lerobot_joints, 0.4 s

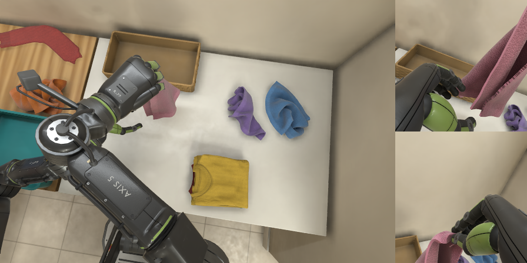R joints 129 17 -104 74 63 -85 98, 642 -124 459, 52 -2 -85, 66 -62 42, 0, tips 17 41 125, 22 54 127, 4 49 125, -13 47 122, -28 49 109. L joints 69 20 -61 103 26 -70 118, 586 -55 252, 35 -77 -53, -91 -42 1, 46, tips 15 -16 124, 21 -77 125, 4 -77 125, -13 -79 122, -27 -80 109. Torso joints 350. Base. Camera 445 -270 897, 19 3 -98, 15 -99 0
{"right_j1.pos": 129.4, "right_j2.pos": 16.9, "right_j3.pos": -104.4, "right_j4.pos": 73.7, "right_j5.pos": 62.9, "right_j6.pos": -85.5, "right_j7.pos": 98.0, "right_grip.pos": 0, "right_thumb_x.pos": 16.7, "right_thumb_y.pos": 40.6, "right_thumb_z.pos": 124.5, "right_index_x.pos": 22.1, "right_index_y.pos": 54.3, "right_index_z.pos": 126.8, "right_middle_x.pos": 4.2, "right_middle_y.pos": 48.7, "right_middle_z.pos": 124.6, "right_ring_x.pos": -12.8, "right_ring_y.pos": 46.6, "right_ring_z.pos": 122.0, "right_little_x.pos": -27.9, "right_little_y.pos": 49.0, "right_little_z.pos": 109.4, "left_j1.pos": 69.3, "left_j2.pos": 20.4, "left_j3.pos": -61.1, "left_j4.pos": 103.3, "left_j5.pos": 26.1, "left_j6.pos": -69.7, "left_j7.pos": 118.4, "left_grip.pos": 48, "left_thumb_x.pos": 15.3, "left_thumb_y.pos": -16.4, "left_thumb_z.pos": 123.9, "left_index_x.pos": 21.0, "left_index_y.pos": -77.4, "left_index_z.pos": 125.2, "left_middle_x.pos": 4.0, "left_middle_y.pos": -77.1, "left_middle_z.pos": 125.1, "left_ring_x.pos": -12.6, "left_ring_y.pos": -78.5, "left_ring_z.pos": 122.0, "left_little_x.pos": -27.4, "left_little_y.pos": -79.9, "left_little_z.pos": 108.8, "t1.pos": 349.9, "forward.pos": 0.0, "left.pos": 0.0, "turn_left.pos": 0.0}

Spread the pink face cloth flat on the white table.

{"right_j1.pos": 129.4, "right_j2.pos": 16.9, "right_j3.pos": -104.4, "right_j4.pos": 73.7, "right_j5.pos": 62.9, "right_j6.pos": -85.5, "right_j7.pos": 98.0, "right_grip.pos": 0, "right_thumb_x.pos": 23.2, "right_thumb_y.pos": 88.5, "right_thumb_z.pos": 91.9, "right_index_x.pos": 17.6, "right_index_y.pos": 20.3, "right_index_z.pos": 108.6, "right_middle_x.pos": 5.4, "right_middle_y.pos": 35.9, "right_middle_z.pos": 116.8, "right_ring_x.pos": -12.8, "right_ring_y.pos": 46.6, "right_ring_z.pos": 122.0, "right_little_x.pos": -27.7, "right_little_y.pos": 49.4, "right_little_z.pos": 109.4, "left_j1.pos": 69.5, "left_j2.pos": 18.8, "left_j3.pos": -61.3, "left_j4.pos": 101.5, "left_j5.pos": 25.6, "left_j6.pos": -69.5, "left_j7.pos": 118.3, "left_grip.pos": 38, "left_thumb_x.pos": 15.3, "left_thumb_y.pos": -20.5, "left_thumb_z.pos": 123.9, "left_index_x.pos": 21.0, "left_index_y.pos": -72.4, "left_index_z.pos": 125.2, "left_middle_x.pos": 4.0, "left_middle_y.pos": -71.1, "left_middle_z.pos": 125.1, "left_ring_x.pos": -12.6, "left_ring_y.pos": -71.1, "left_ring_z.pos": 122.0, "left_little_x.pos": -27.4, "left_little_y.pos": -71.6, "left_little_z.pos": 108.8, "t1.pos": 349.9, "forward.pos": -0.1, "left.pos": 0.0, "turn_left.pos": 0.0}
